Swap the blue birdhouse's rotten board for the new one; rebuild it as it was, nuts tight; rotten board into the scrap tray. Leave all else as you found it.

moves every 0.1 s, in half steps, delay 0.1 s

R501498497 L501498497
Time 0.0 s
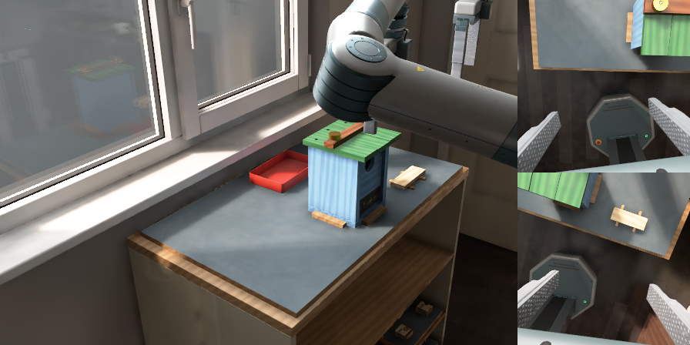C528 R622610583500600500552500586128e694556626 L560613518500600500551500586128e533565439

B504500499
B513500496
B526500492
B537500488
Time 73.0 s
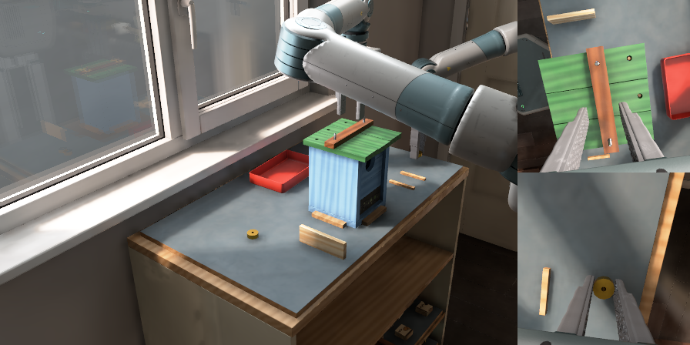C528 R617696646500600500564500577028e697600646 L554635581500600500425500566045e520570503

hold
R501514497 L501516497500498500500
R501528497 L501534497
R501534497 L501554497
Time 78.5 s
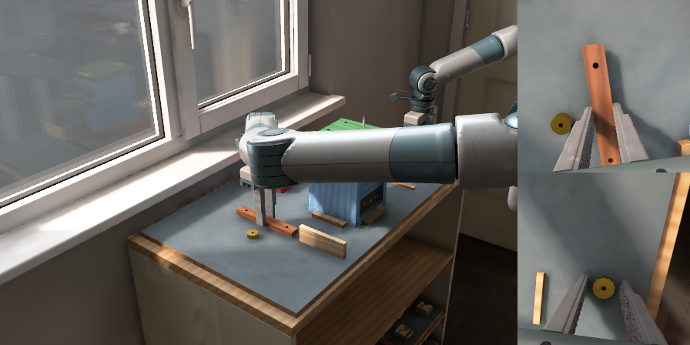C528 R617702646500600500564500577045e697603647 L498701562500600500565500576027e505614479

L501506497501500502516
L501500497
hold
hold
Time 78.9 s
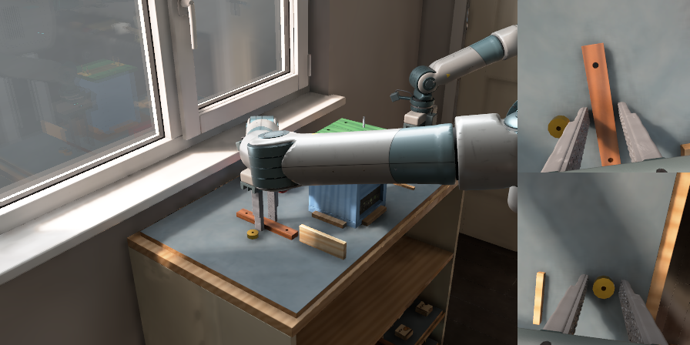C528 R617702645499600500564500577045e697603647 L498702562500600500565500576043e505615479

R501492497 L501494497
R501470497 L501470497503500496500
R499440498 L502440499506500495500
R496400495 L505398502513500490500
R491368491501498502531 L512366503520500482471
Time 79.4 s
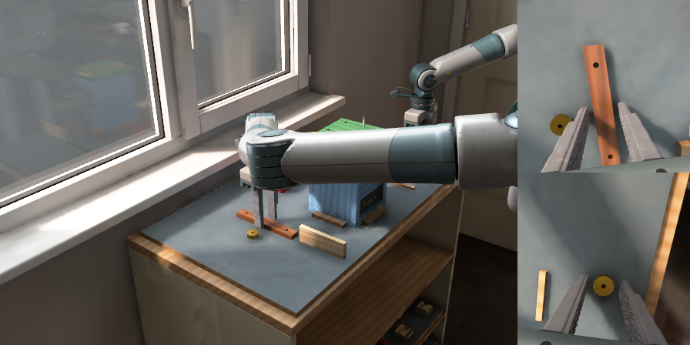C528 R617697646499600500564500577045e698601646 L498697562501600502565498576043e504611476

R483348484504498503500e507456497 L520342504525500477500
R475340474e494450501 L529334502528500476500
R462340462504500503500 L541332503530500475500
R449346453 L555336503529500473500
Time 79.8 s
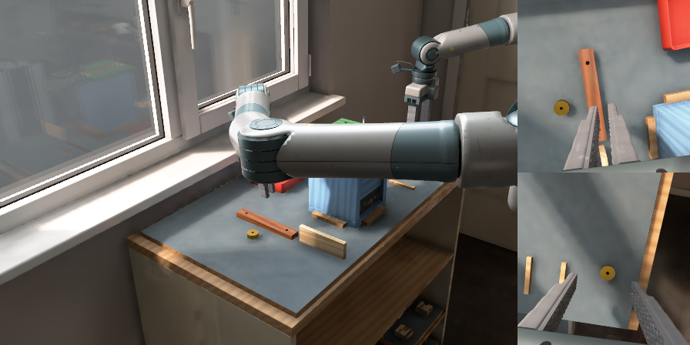C528 R614673643497600502564500577076e699593646 L501672563513598516564480574014e500603466

R437356441501500502500 L572342503529500473500
R425368431501500502500 L591350501529500473500e491470449
R413384419504500503500 L612366498531500472500e491480449
R403396411504500503500 L629382497531502472500e493490452
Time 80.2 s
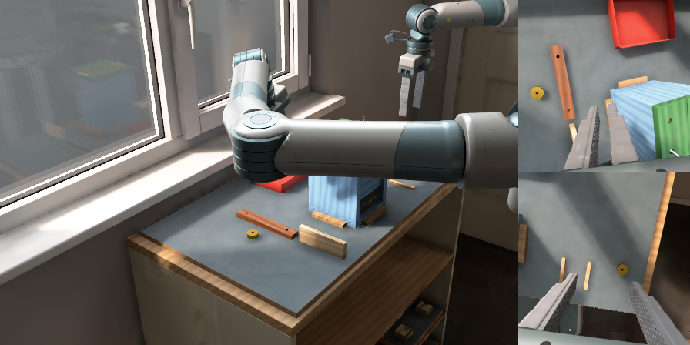C528 R603650634496600503564500577076e688584648 L513647564526591532559459569014e499597457

R394414402504500503500 L644406496531502472500e496504458
R386426399 L658426496529502473500
R382442394502500504500e349446481 L666450497529500473500
R378452392502500504500e347448471 L673468496529500473500
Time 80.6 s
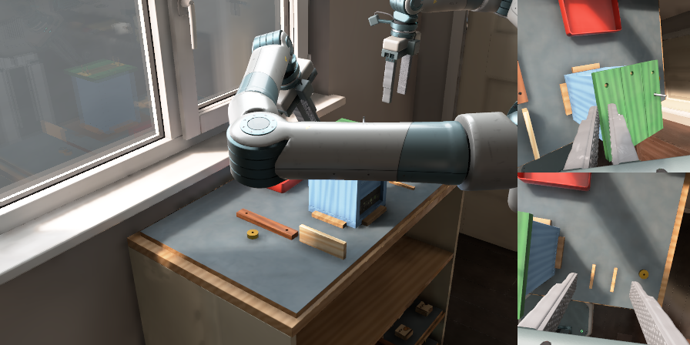C528 R586637619495600505564500577076e665575646 L536632564538580546553440561014e498598450

R379460389502500504500e344454461 L674490493531500472500
R378466387502500504500e346458451 L669508493531502472500
R376470388503500505500e349464443 L643536494529502473500
R380480391503500505500e357470437 L607560496525502477500
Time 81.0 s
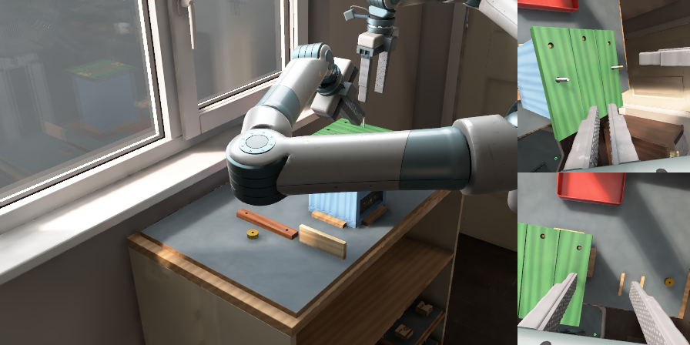C528 R566630602494600506564499577076e641567639 L562631563549565558543424549014e498607448

R398506406503500505500 L565566498518502483500
R421536427 L534556497
R453550456 L517534499
R476546478
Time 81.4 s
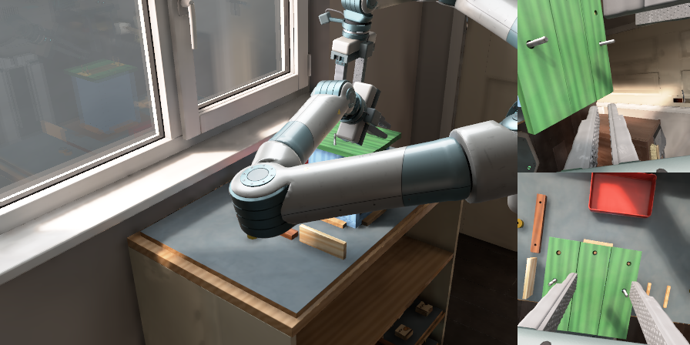C528 R550632588492599508564499577076e623567632 L572640563555555563536416541014e500618445

R494530492
hold
R504504498501500502500
hold
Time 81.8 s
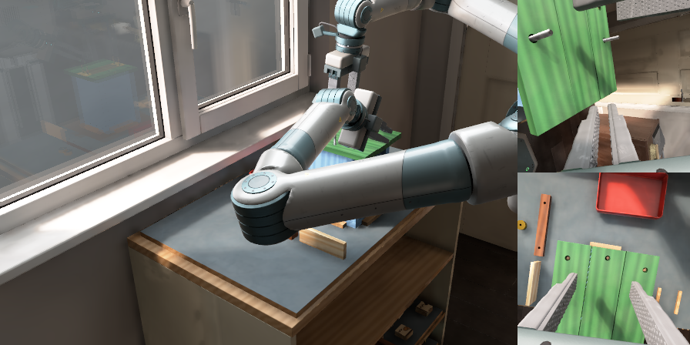C528 R548637586491599507564500577076e622569631 L573642563555555563536416541014e500619445

hold
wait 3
R503500501 L503500501
hold
hold
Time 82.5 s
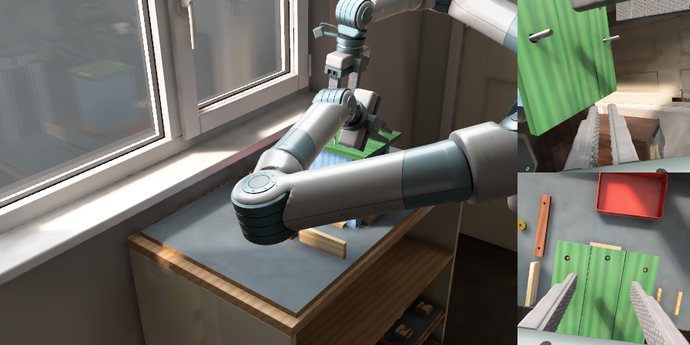C528 R548637586491599508564500577076e622569632 L573642563555555563536416541014e500619445

R503498501 L503510501500498500500
R504502500 L503520501
R504522500 L503524501
R504546500 L503520501
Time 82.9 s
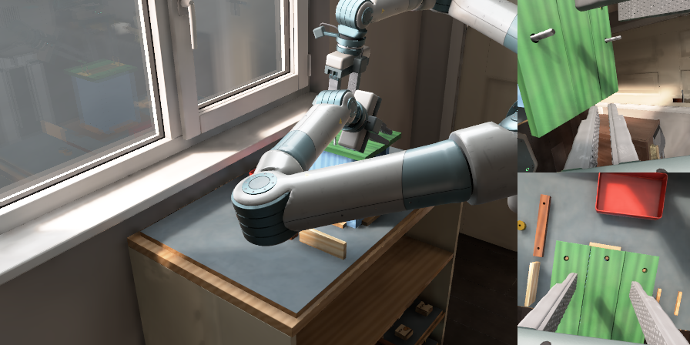C528 R548638586491599508564500577076e622569632 L573644564554555564535416541014e501621445

R504558500500502500500
R504554500
R504534498
R504516498500500500471 L502500499
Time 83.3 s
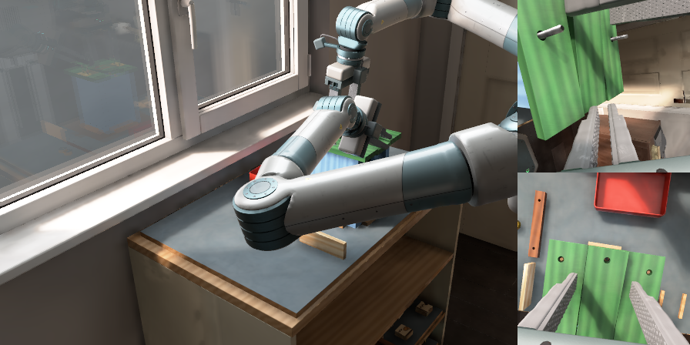C528 R548646586491599508565500576076e622574633 L573646564554554564535416541014e501622445

R502504499
R502500499
hold
hold
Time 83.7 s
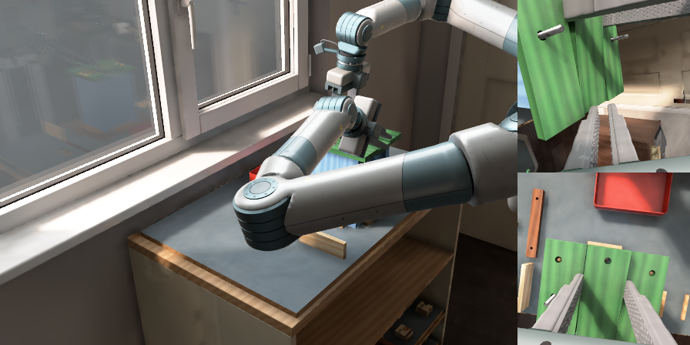C528 R548647586491599508565500576058e622575633 L573646564554554564535416541014e501622445

hold
L503498496
L507486488
R502494499 L510474475
R502470499 L513464467
R502440499e506466495 L513462467498500501540
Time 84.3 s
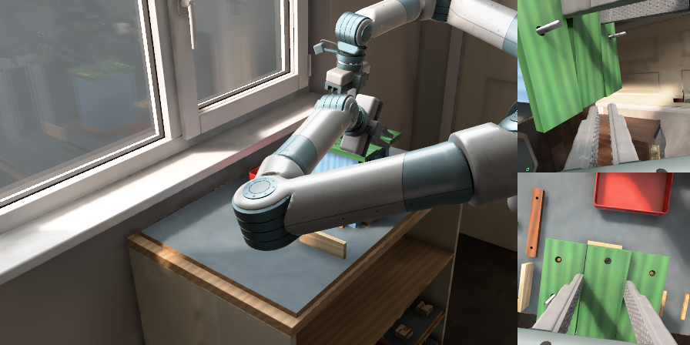C528 R548647586491599508565500576058e622574633 L574643561554555564535416542014e500620443

R504406503e512448492 L509458476489500510540
R508392512e519444493 L497456488476500520540
R520404548499500498500e540462510 L471454505463500533524
R536432589496500497500e564484527 L445458519449500542500
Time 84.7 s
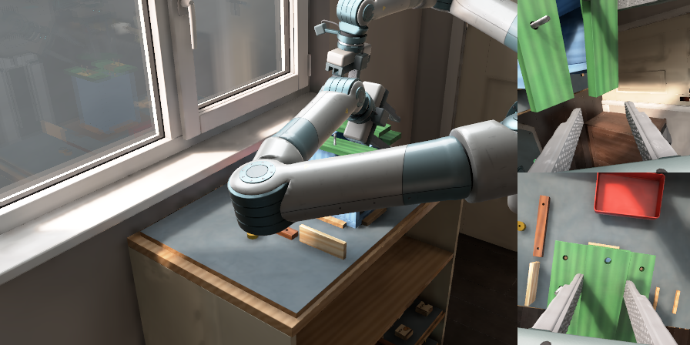C528 R549632588491599508565500576058e625566632 L573637558549565558542424550076e499609448

R548470625e585510544 L422470532442500550500
R556500642496500495500e594528549 L410480538438500551500
R559522649e593540547 L403488539437500554500
R558532647497500495500e588542540 L402492535439500553500
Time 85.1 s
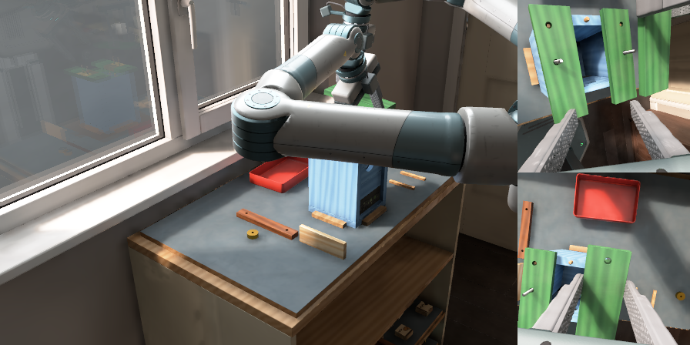C528 R556629607493600506565501576058e636567638 L562633563531588536557453567076e500590463

R558542645e581544535 L411502527443500549500
R556552642498500496500e574544529 L425516520450500544500
R555568635498500496500 L451526510464500532500
R550578629498502496500 L473532504
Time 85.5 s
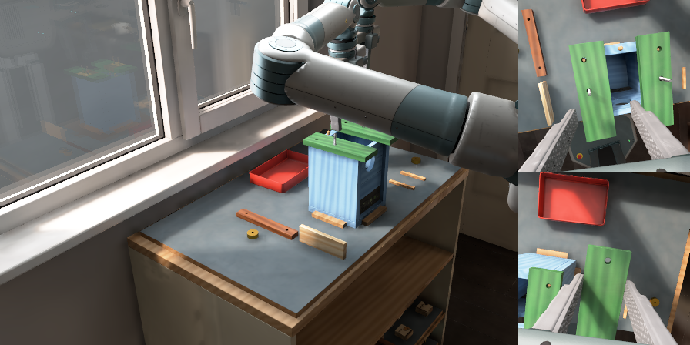C528 R566638633495600503565501576058e653576645 L547635568505600504565494576076e511573488

R547596617498502496500 L488526499492500511500
R541608606498502496500
R536624591498500496500
R532634578498500496500
